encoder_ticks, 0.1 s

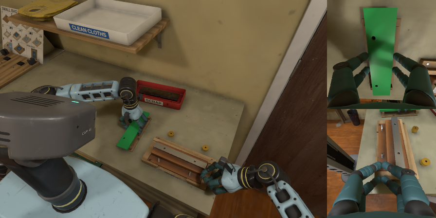R joints 46 105 -59 128 -41 58 -172, 330 -246 864, 3 72 -69, 100 -5 0, 0, tips 18 -6 131, 19 8 130, -19 5 130, -19 -8 130. L joints 82 38 -81 104 -96 95 -24, 456 119 834, 0 0 -100, 1 -100 0, 51, tips 18 32 131, 19 -35 131, -19 -35 131, -19 34 131. Torso joints 572. Base. Camera -8 -245 1538, 63 29 -72, 40 -91 -2
2569,3242,1371,3508,1576,2708,92,0,18,-6,131,19,8,130,-19,5,130,-19,-8,130,2977,2481,1125,3233,959,3129,1776,51,18,32,131,19,-35,131,-19,-35,131,-19,34,131,572,0,0,2048

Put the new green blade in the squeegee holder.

2569,3242,1371,3507,1576,2708,92,0,18,-4,130,19,4,129,-19,2,129,-19,-4,129,2978,2481,1125,3231,960,3130,1774,48,18,30,130,19,-29,130,-19,-29,130,-19,27,130,572,0,0,2048
